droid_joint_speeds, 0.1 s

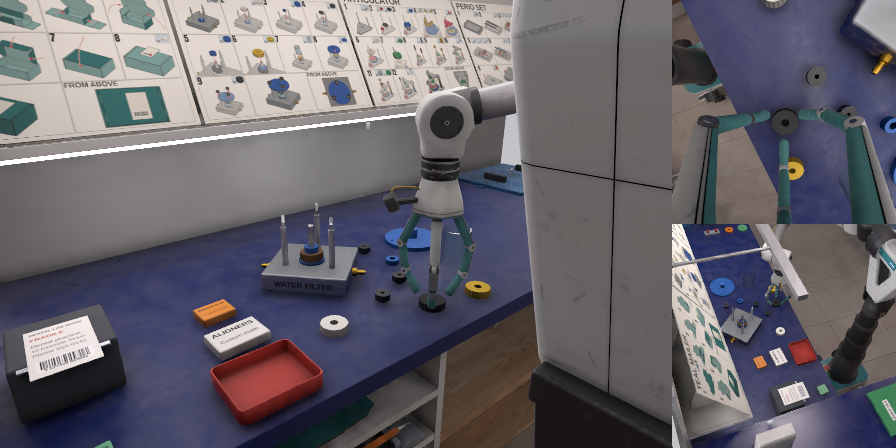R joints 71 67 -89 114 -104 78 -82, 396 -269 28, 0 0 -100, 64 -77 0, 51, tips 0 -31 199, 27 16 199, -28 16 199. Torso joints 453. Base. Camera -56 272 408, 75 -56 -35, -60 -80 -2

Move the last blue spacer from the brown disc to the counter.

[0.32, 0.06, 0.26, 0.12, 0.36, 0.46, -0.01, 0.70, 0.000, 0.000, 0.000, 0.000, 0.000, 0.000, 0.000, 0.000, 0.000, 0.000, 0.000, 0.000, 0.00]
